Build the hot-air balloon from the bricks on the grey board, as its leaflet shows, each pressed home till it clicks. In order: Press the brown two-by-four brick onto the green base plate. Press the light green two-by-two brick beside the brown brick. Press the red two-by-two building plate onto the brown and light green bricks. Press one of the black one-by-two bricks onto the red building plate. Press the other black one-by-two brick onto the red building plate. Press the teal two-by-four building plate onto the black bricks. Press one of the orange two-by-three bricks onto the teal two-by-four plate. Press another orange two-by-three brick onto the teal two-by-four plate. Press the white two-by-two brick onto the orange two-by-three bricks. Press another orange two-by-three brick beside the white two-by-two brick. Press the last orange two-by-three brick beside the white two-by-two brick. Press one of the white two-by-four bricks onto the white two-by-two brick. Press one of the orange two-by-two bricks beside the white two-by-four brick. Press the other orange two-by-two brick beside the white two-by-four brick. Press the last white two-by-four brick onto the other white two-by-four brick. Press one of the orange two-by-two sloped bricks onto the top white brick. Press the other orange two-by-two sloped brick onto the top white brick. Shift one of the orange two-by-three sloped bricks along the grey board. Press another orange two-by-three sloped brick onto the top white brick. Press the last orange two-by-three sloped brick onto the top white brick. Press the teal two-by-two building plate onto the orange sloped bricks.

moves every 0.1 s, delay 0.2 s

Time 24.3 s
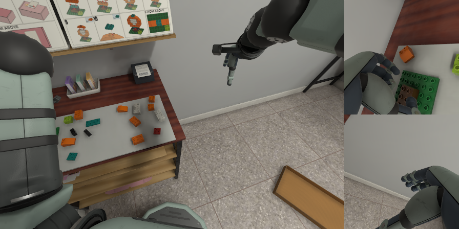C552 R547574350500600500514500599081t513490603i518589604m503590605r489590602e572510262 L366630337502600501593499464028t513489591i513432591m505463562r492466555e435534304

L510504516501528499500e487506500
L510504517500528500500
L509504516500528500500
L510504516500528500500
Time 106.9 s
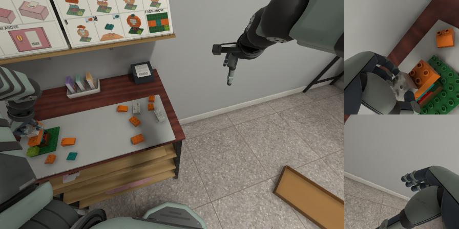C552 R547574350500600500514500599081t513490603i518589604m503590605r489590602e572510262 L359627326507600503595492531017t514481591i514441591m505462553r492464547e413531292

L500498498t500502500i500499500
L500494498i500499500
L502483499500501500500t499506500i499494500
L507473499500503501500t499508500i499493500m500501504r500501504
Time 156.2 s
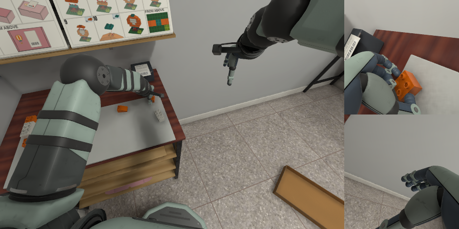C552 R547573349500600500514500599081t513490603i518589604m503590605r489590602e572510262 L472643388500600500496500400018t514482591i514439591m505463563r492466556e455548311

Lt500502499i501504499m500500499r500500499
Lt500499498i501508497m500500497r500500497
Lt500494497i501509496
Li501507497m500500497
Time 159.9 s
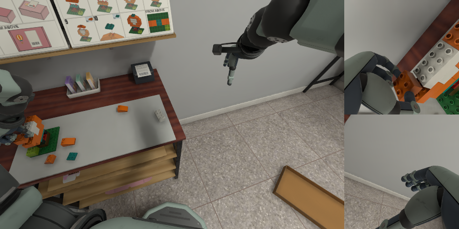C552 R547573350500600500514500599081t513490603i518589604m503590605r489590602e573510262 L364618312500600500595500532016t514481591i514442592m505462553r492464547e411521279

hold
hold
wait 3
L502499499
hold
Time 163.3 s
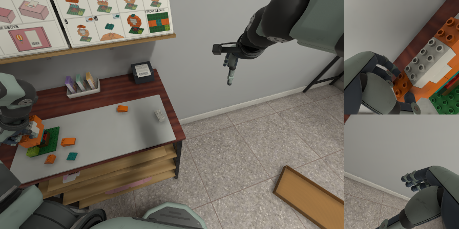C552 R547573350500600500514500599081t513490603i518589604m503590605r489590602e573510262 L364621314500600502595499532020t514483591i514439592m505462553r492464547e410522280

L532476510500522500500t499504500m500500505r500501504
L540489513500528500500i500499500m500500505r500501505
L542502514500530499500m500501504r500501505
L543508515500530499500m500501504
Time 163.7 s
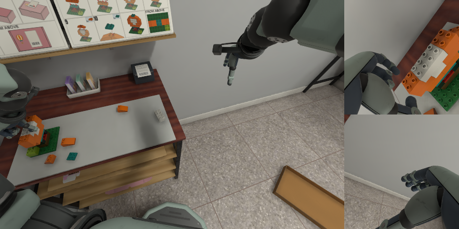C552 R547573350500600500514500599081t513490603i518589604m503590605r489590602e572510262 L373610317501600502600499510029t513489591i513432591m505463558r492466550e415514273

L543509515500530500500
L543508515500530500500r500500501
L543508515500530500500
L543508514500530499500
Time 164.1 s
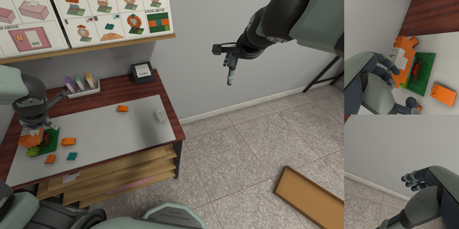C552 R547573350500600500514500599081t513490603i518589604m503590605r489590602e572510262 L391614324501600501594499465028t513489591i513432591m505464562r492466555e418512272

L543508514500530499500
L543509514500530499500e495506506
L543509515500530500500e493508508
L543509515500530500500e494509510
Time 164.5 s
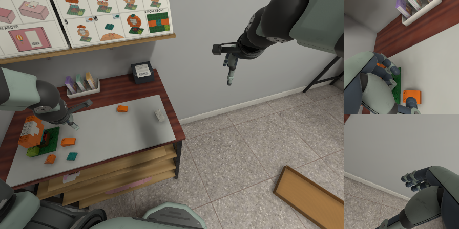C552 R547573350500600500514500599081t513490603i518589604m503590605r489590602e572510262 L409617331502600500570499428028t513489591i513432591m505464562r492466555e417513274

L543508515500530499500
L543508515500530499500
L543508514501530499500
L543508514501530499500
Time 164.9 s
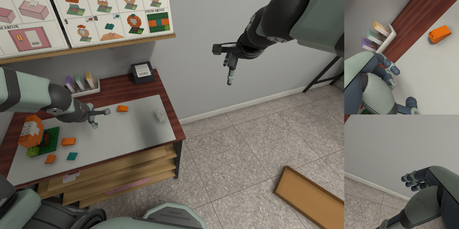C552 R547573350500600500514500599081t513490603i518589604m503590605r489590602e572510262 L427621338502600499532499405028t513489591i513432591m505464562r492466555e415517278

L543508515500530500500
L543509515500530500500
L543509515501530499500
L543508514501530499500
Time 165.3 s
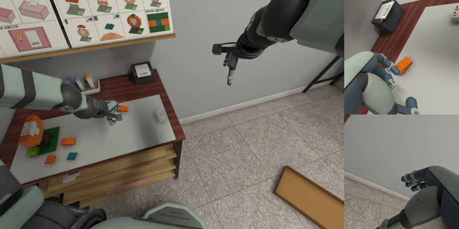C552 R547573350500600500514500599081t513490603i518589604m503590605r489590602e572510262 L446625344501600499488499401028t513489591i513432591m505464562r492466555e416522286

L543508514500531500500
L543508514500530500500
L543508514501530499500
L543508514501530499500
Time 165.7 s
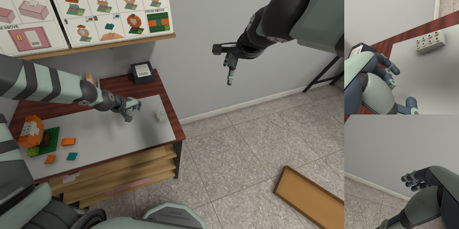C552 R547573350500600500514500599081t513490603i518589604m503590605r489590602e572510262 L464629351501600499446499416028t513489591i513432591m505464562r492466555e422529295

L542508514501529499500
L534507511500524500500
L525504508500517500500
L513501503501509499500
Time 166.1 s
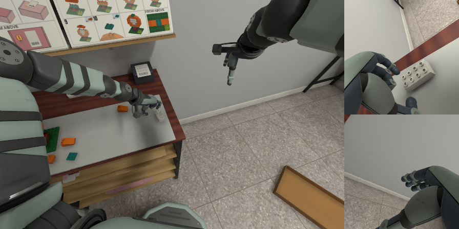C552 R547573350500600500514500599081t513490603i518589604m503590605r489590602e572510262 L481632357501600499416501446028t513489591i513432591m505464562r492466555e432536304

L504500500
L499500499500500500500
L499499499
hold
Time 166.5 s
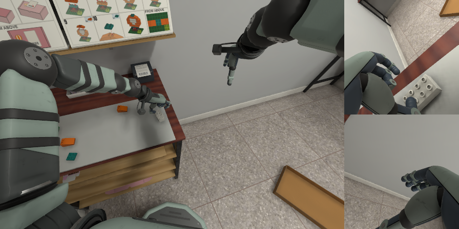C552 R547573349500600500514500599081t513490603i518589604m503590605r489590602e572510262 L486633359501600500410501456028t513489591i513432591m505464562r492466555e434538306

hold
hold
hold
hold
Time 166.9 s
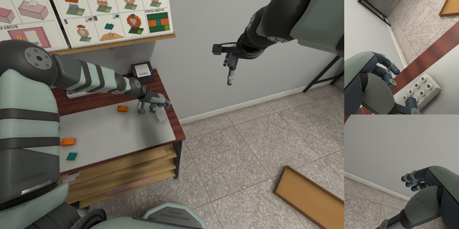C552 R547573350500600500514500599081t513490603i518589604m503590605r489590602e572510262 L486633359501600499410501456028t513489591i513432591m505464562r492466555e434538306

hold
L499500499
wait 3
L499506500500499500500
L498513501501498501500t501498500i500502500
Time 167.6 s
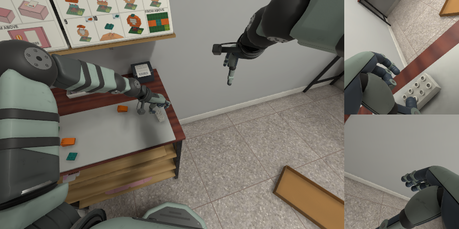C552 R547573350500600500514500599081t513490603i518589604m503590605r489590602e572510262 L486633359501600499410501456028t513489591i513432591m505464562r492466555e434538306

L497518501501498501500
L498519501t500495499i500505499m500500498r500500499
L499516500t500497500i500502500m500499500r500500501
L500511499t501495500i501505500
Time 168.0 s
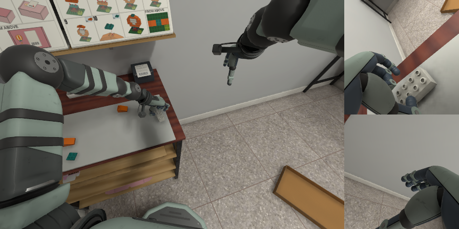C552 R547573350500600500514500599081t513490603i518589604m503590605r489590602e572510262 L485640360500600500411500454025t513487590i513435591m505464562r492466555e434543308

Lt501493500i500504500m500500501r500500501
Lt501492500i500505500
Lt500495500i500505500
Lt499503500i500502500r500500499
